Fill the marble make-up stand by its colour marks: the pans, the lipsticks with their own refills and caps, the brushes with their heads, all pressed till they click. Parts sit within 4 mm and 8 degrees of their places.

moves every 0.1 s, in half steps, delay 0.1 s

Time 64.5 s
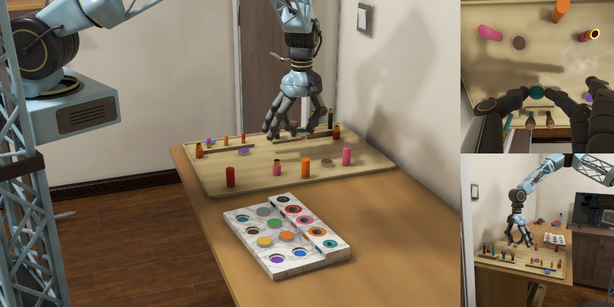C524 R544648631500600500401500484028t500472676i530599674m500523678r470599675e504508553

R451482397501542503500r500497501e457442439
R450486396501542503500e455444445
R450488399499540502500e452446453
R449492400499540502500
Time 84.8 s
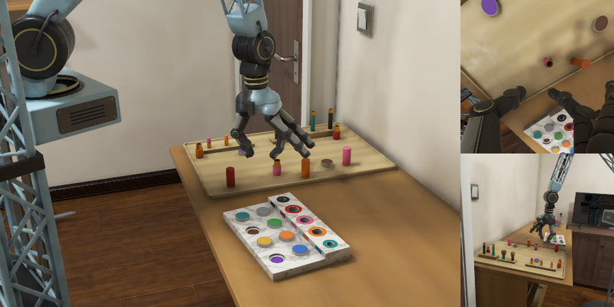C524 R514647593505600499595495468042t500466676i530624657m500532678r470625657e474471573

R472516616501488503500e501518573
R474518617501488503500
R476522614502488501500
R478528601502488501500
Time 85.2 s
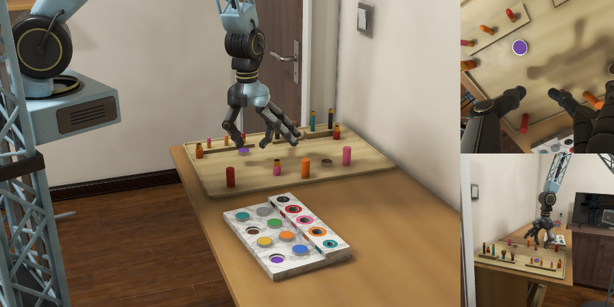C524 R508650617503600500597497477042t500466676i530624657m500532678r470625657e475474588

R480530588502490501500
R484530559502492501500
R493526536
R497520515
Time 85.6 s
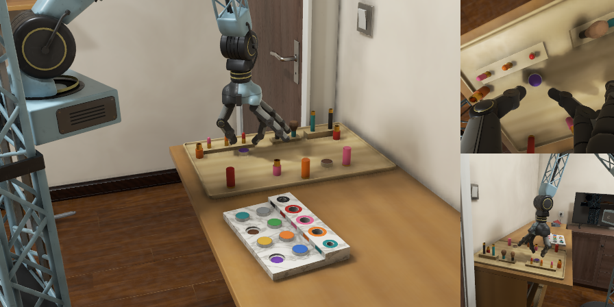C524 R504656635502600500599498484042t500466676i530624657m500532678r470625657e475480601

R499510504
R500504500
hold
hold
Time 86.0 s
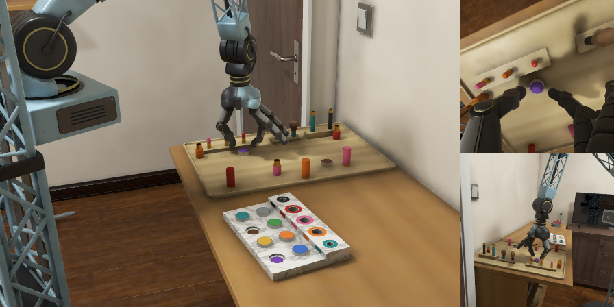C524 R503659637502600501599498484042t500466676i530624657m500532678r470625657e476482604

hold
hold
R500504500499498502500
R501510503
R501520503497498501500
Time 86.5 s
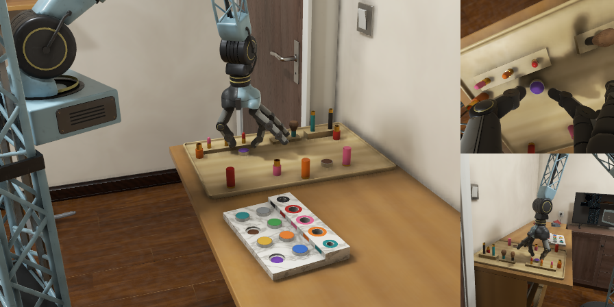C524 R503660637501600500599499485042t500466676i530624657m500532678r470625657e477483604

R500526500t500502500m500498500
R500524500t500505500m500495500
R501516498t500505500m500495500
Rt500505500m500495500
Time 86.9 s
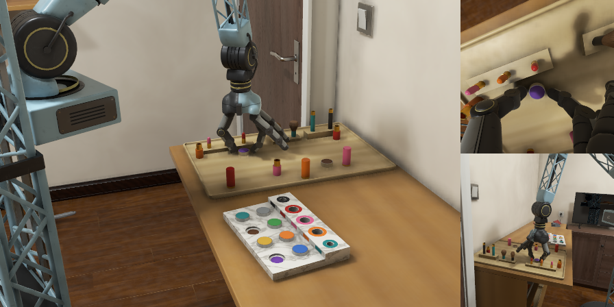C524 R504664637501600499599499486037t500469676i530624657m500529678r470625657e478486607

R500504500501500498500t500505500m500495500
Rt500505500m500496500
Rt500503499i500499501m500495498r500499501
Rt500507498i500495505m500490497r500494505
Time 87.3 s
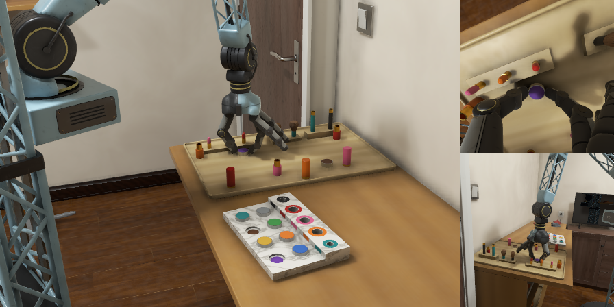C524 R503664637501600500599499486031t500471676i530624657m500525679r470625657e479486607

Rt500510497i500493506m500486495r500493506
R503502499i500492506r500492506
R503494499t500511497i500492506m500487496r500492506
R501482498i500492506r500492506
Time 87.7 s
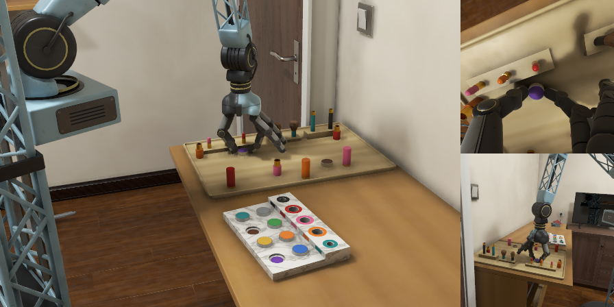C524 R503664637501600500599499486028t500471676i530616664m500523677r470617663e479487607

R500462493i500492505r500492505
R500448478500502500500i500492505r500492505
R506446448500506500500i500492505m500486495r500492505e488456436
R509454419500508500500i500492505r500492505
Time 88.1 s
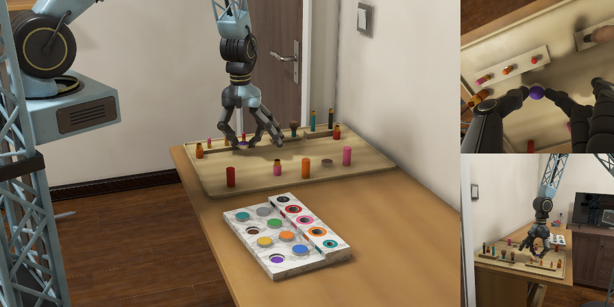C524 R504657634502600500599498485028t500472676i530607670m500524678r470607670e476481603

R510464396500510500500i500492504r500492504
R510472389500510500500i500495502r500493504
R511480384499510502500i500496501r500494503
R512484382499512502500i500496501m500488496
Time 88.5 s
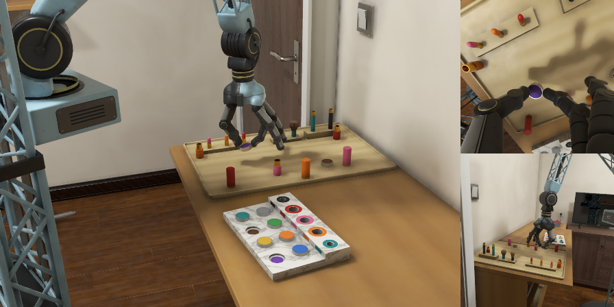C524 R506650614502600500598498478015t500477674i530598675m500516675r470598675e474473587

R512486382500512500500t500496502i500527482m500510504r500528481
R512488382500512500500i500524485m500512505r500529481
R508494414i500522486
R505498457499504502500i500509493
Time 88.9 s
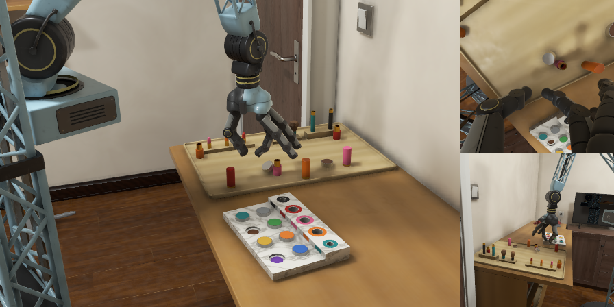C524 R508647590502600500595498470020t500477675i530618662m500520678r470621660e473469571

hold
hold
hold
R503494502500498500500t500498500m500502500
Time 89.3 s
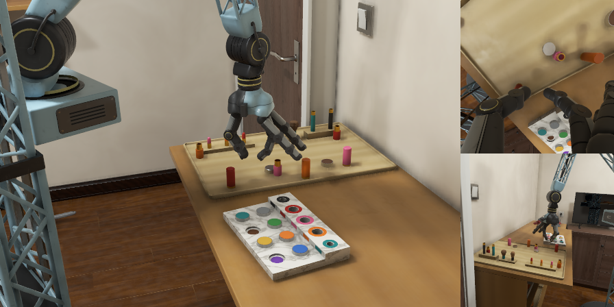C524 R508647588501600500595499469024t500475676i530624657m500522678r470624657e473469567

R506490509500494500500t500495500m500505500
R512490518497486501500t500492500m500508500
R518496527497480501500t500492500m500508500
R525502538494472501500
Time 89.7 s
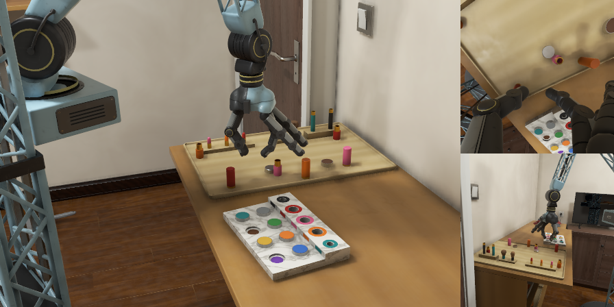C524 R510645590501600499597499476035t500470676i530624657m500528678r470624657e473469567

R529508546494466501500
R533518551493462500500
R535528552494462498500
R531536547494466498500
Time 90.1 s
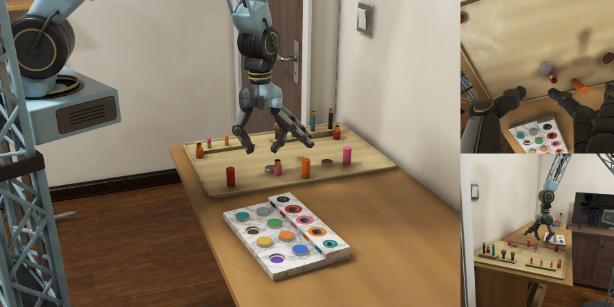C524 R516648599501600495600499500043t500466676i530624657m500532678r470624657e477473572

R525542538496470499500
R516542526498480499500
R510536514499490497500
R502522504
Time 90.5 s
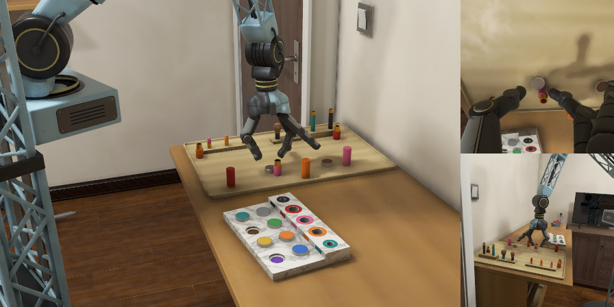C524 R521656606502600493598499518043t500466676i530624657m500532678r470624657e483481580

R501510503500498500500
hold
R501500498500500500500
Re501500496
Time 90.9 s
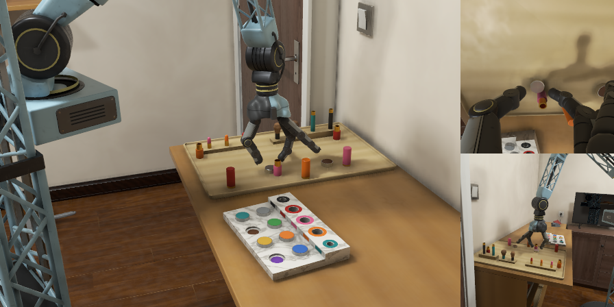C524 R521658606503600493598499519043t500466676i530624657m500532678r470624657e485483582

hold
hold
hold
hold
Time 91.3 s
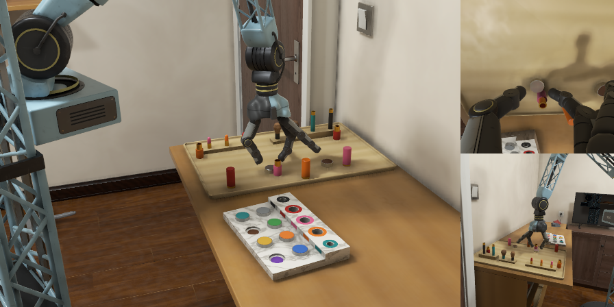C524 R521658606503600493598498519043t500466676i530624657m500532678r470624657e485483582

R499506497
R501514496
R501524496
R501530498t500501500m500498500
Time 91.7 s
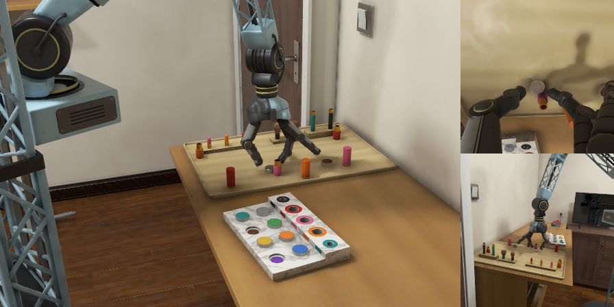C524 R521660606503600493598498519043t500466676i530624657m500532678r470624657e486484582

R500528500t500505500m500495500
R500520500m500495500
R500508500t500505500m500495500
Rt500504500m500495500
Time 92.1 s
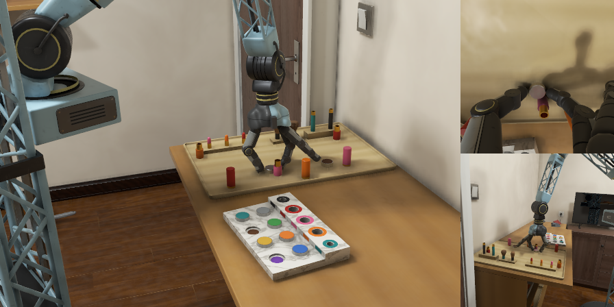C524 R521664606503600493598499519035t500469676i530624657m500528678r470624657e488487585

Rt500504500m500495500
Rt500504500
Rt500502500m500497499
Rt500505498i500497503m500492497r500498502
Rt500509497i500493506m500487495r500494505
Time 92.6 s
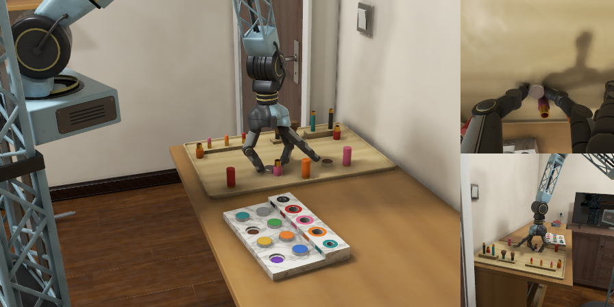C524 R521664606502600493598499519031t500470676i530624657m500524679r470624657e488488584

R502496501t500510497m500486495r500491508
R502482501i500492506r500492507
R500458500i500492506r500492506
R499434497t500508498i500492506m500490497r500492505
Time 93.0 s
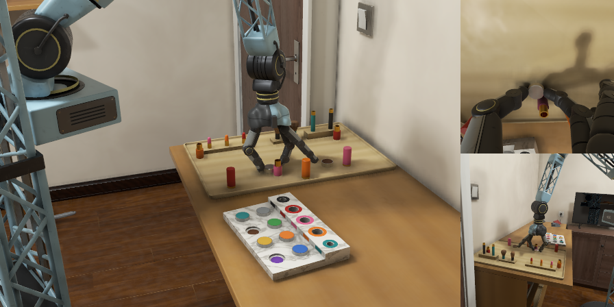C524 R521663606502600493598499519028t500471675i530617663m500522677r470617664e488487584

R499412497t500505499i500492505m500494499r500495504
R502402501503502499500i500493505m500495499r500501499e449436446
R507420507510508500500i500494503m500493498r500503498e464454435
R515454510518518502500t500506498i500495503m500491497r500501499
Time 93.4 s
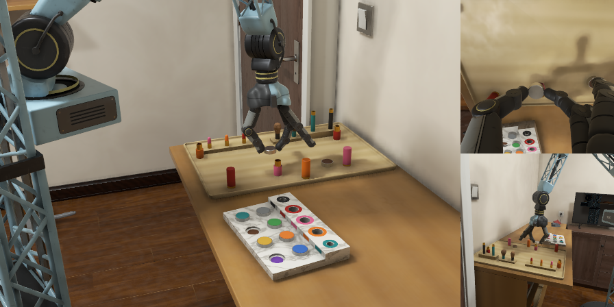C524 R522647606504600493598498519029t500471675i530607670m500523678r470607671e479475577

R522484515525524502500t500507498m500489496r500497502
R525496517529526500500t500508498i500496502m500488496
R522502517531526497500t500509497m500487495r500497502
R522504517529526496500i500497501m500487496
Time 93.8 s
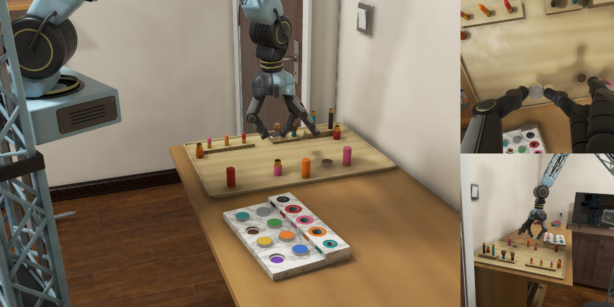C524 R525641609503600508600496504029t500471675i530602673m500523678r470607671e478473563

R522506517531528494500i500497501
R521506519529528493500t500510498i500496501
R519506518528528490500i500496502m500486496
R521508519528526490500
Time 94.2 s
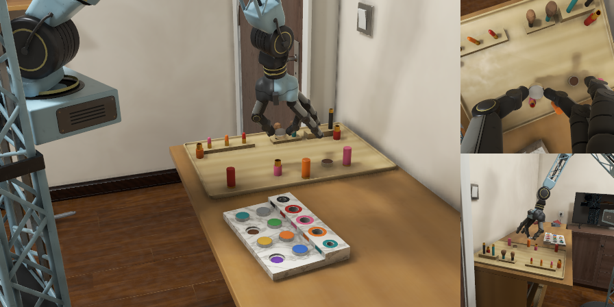C524 R530641613510596526598494484028t500471675i530597675m500523678r470605672e481476552

R521508519528526487500
R521508519529528486500
R518510520527528485500
R518510520526526484500
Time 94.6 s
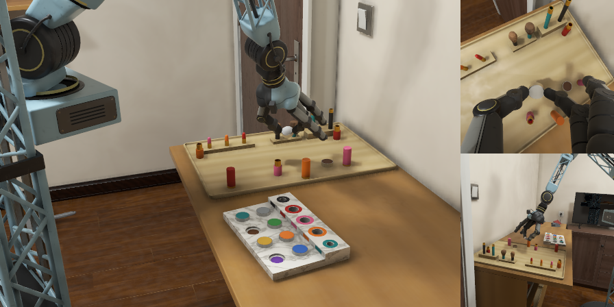C524 R534643618524588540593491464028t500472676i530595676m500523678r470605672e484480545

R520510521524526482500
R519510522522528481500
R519512522521528480500
R519514522522528478500
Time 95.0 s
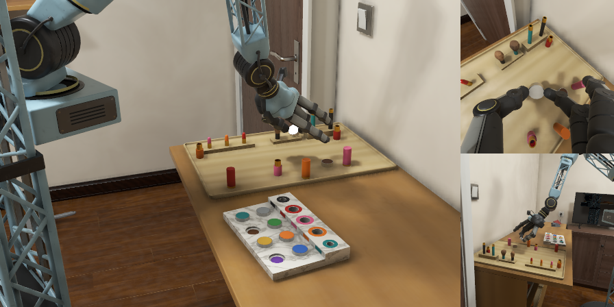C524 R539644622542577548583488446028t500472676i530595677m500523678r470605672e489487544

R520514521520526477500e543556522
R517516521518526476500
R516516526517528475500
R518518524517528475500
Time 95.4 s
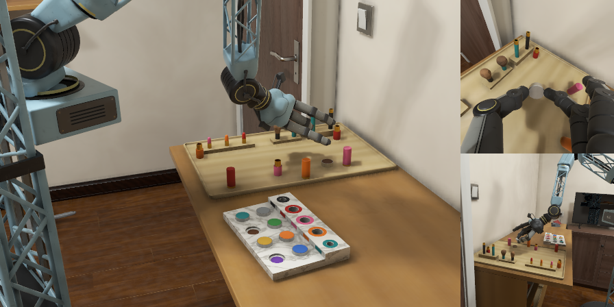C524 R543646626562563548569485429028t500472676i530595677m500523678r470605672e497497548

R520518523515528474500
R519520525513528473500
R518524527511528473500
R516530526509528472500
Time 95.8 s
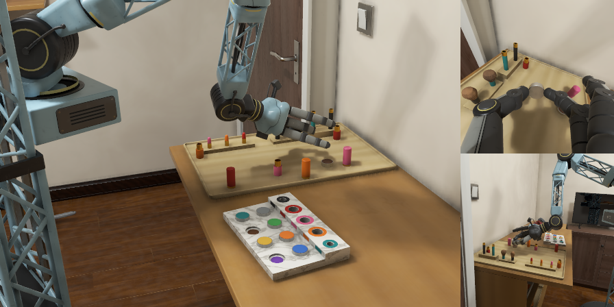C524 R548650631580546540552483416028t500472676i530595677m500523678r470605672e507514556

R516534523508524474500
R513538521506520477500
R508540513503514485500
R503540507501508491500t500508497m500488496
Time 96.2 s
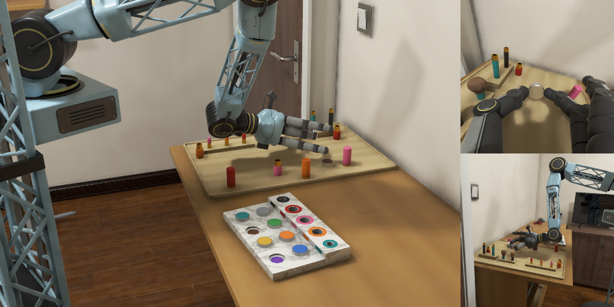C524 R552656635592530527534481408028t500472676i530595677m500523678r470605672e514534566

R501528503t500507498m500490497
R500516500t500504498m500495498
R500512500t500504499i500503498r500502498
R500518500i500505497m500494498r500503498
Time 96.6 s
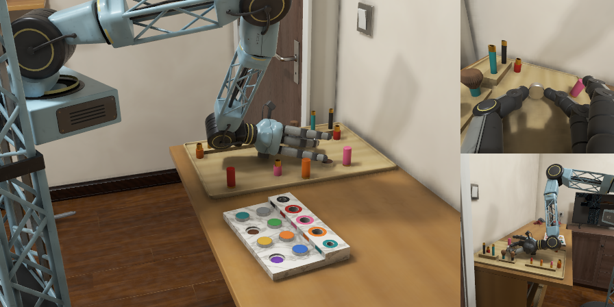C524 R552661636594526524530480407029t500472676i530595677m500523678r470605672e516543570

R500518500i500506497r500502498
R500514500t500504499i500505498r500499500
Rt500505498i500502499m500492498
Rt500506498i500498501m500491497r500492504
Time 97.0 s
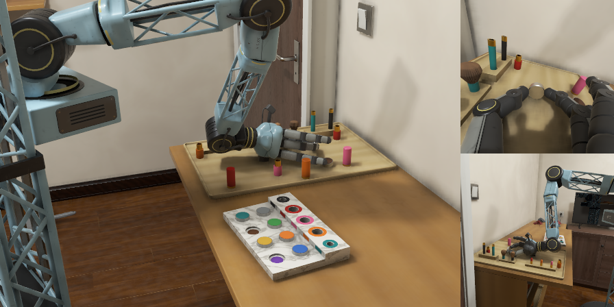C524 R552664636594526524529479407029t500471676i530601673m500524678r470609669e516546571

Rt500507498i500496502m500489497r500492505
Rt500508497i500495502m500488496r500492505
Rm500486496r500492505
Rt500509497i500497501
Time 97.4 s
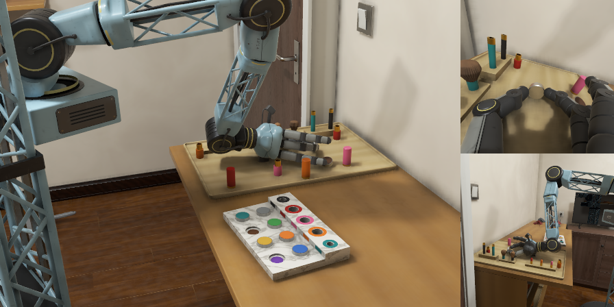C524 R552665636594526523529478407028t500472675i530598675m500523678r470609669e516546571

Rt500508498m500488496r500494503
Rt500503499i500501500m500495498r500498501
Rt500499500m500501500r500501500
R499504502
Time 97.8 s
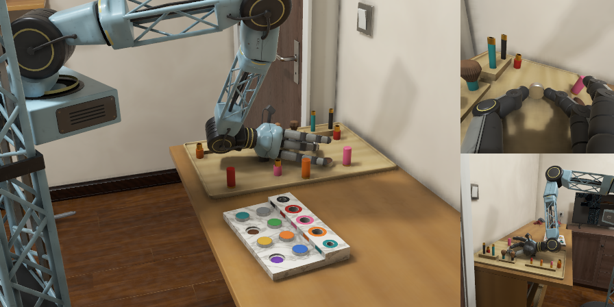C524 R552664636594526523529478407029t500472675i530595676m500523678r470609669e516546571

Rt500499500m500501500
R502502501t500499500m500501500
Rt500498500m500502500
Rt500494500i500506497m500508500r500499500
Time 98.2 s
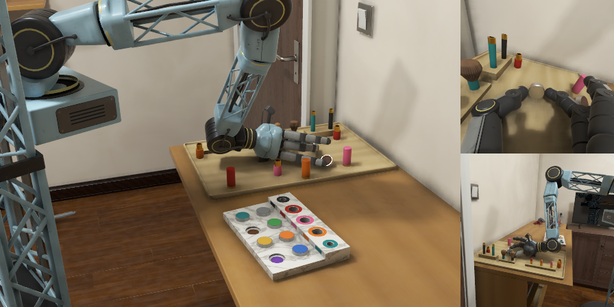C524 R552665636594526523529479407032t500470675i530596676m500525678r470612667e516546571

Rt500492500i500517490m500510499r500502498
Ri500519489m500508500r500505496
Rt500497500i500518488r500510492
Ri500512491r500512490
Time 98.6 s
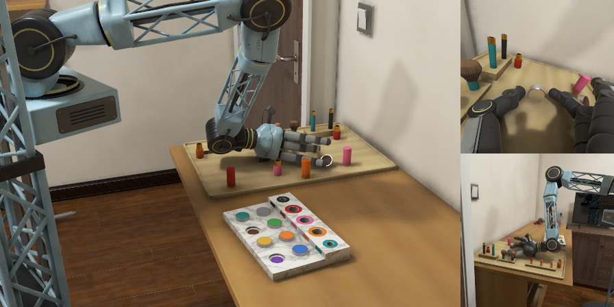C524 R552665636594526524529480407047t500463675i530611668m500534678r470614665e516546571

Ri500508493r500508493
Rr500504497
hold
hold
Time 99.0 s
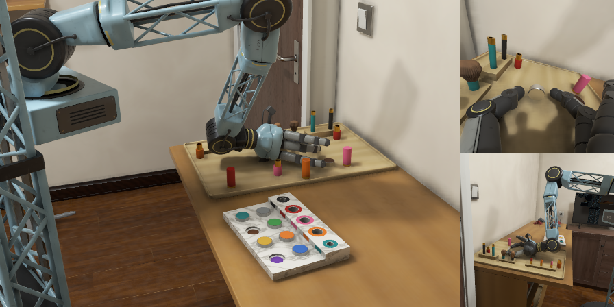C524 R552665636594526524530480407049t500463675i530623658m500535678r470625656e516546570

Ri500501499
hold
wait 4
R500490500
R500478500
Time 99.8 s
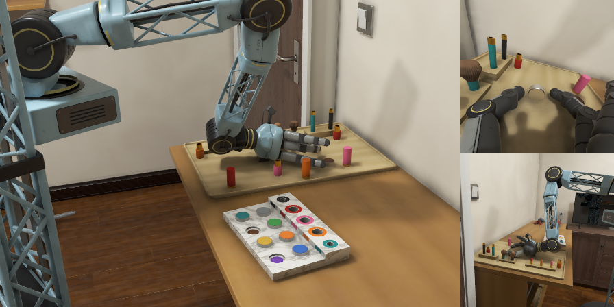C524 R552665636593526524530480407049t500463675i530625657m500535678r470625657e516546570

R500458500
R500444500501500503500
R504440501498502511500
R509450501494504523500t500501500m500498500
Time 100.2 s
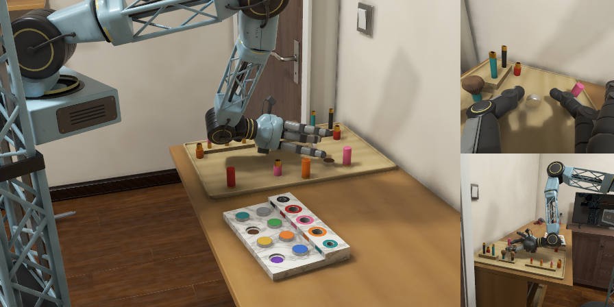C524 R552656636593527524530481407049t500463675i530625657m500535678r470625657e515539569

R511466505492506530500t500504500m500495500
R513478506490506537500m500495500
R514488505489506538500t500504500m500495500
R515490506488506540500t500504500m500495500
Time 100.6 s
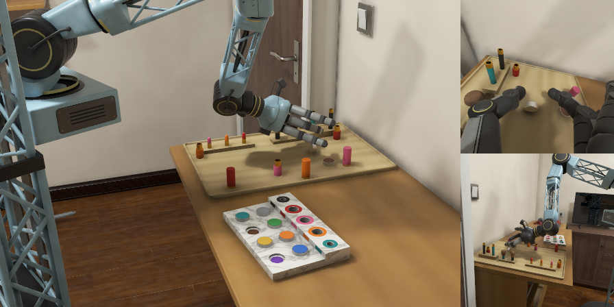C524 R555650637586548518530481407042t500466675i530625657m500531678r470625657e510521565

R515492506488506540500t500504500m500495500
R514492507488506540500t500504501m500495500
R514494505489506538500t500504501m500495500
R514494505489506538500t500504500m500495500
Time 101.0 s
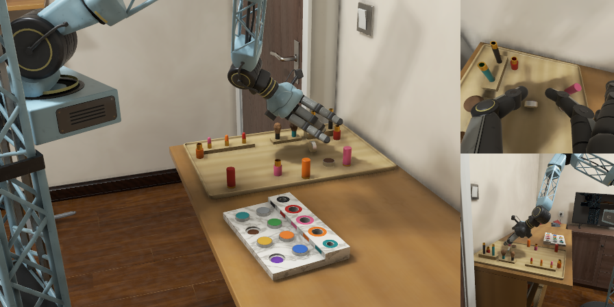C524 R557650637571570510531481407032t500470676i530625657m500525678r470625657e504507566

R514496505490506537500t500505500m500495500e476462525
R513496506489506534500t500506500m500495500e490484508
R513500502490506532500m500495500e507510486
R515502503489506534500t500505500m500495500e520532467
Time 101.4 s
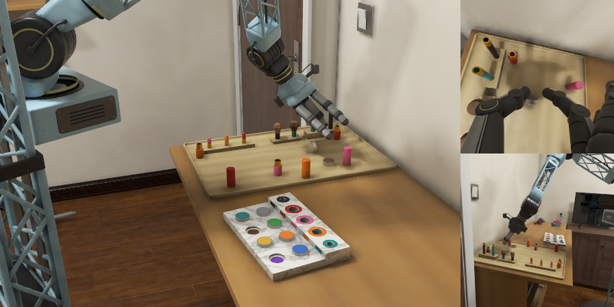C524 R559649638553585502532482407020t500476676i530625657m500519678r470625657e499499570

R514504505489506534500t500505500m500495500e531552458
R512504503490504532500t500505500m500495500e531556468
R509506501490504529500t500505500m500495500
R506506502493502522500t500505500m500495500
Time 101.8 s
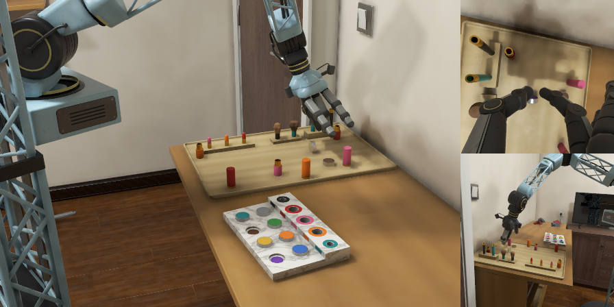C524 R562650639532594494532483407009t500481676i530625657m500513678r470625657e504508564

R505508503494502515500t500505500m500495500
R504506501497502508500t500505500m500495500
Rt500505500
R498502499499500502500t500505500
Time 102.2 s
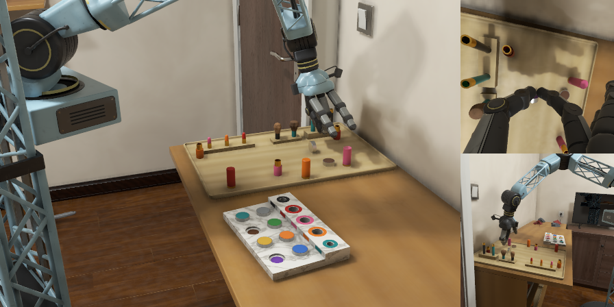C524 R563651640523597490532483407000t500486676i530625657m500508679r470625657e507514564

Rt500509497i500498502m500486494r500498501
Rt500513494i500493506m500479490r500492507
Rt500505498i500493506m500491496
R500500500t500501499i500492506m500497498r500492506
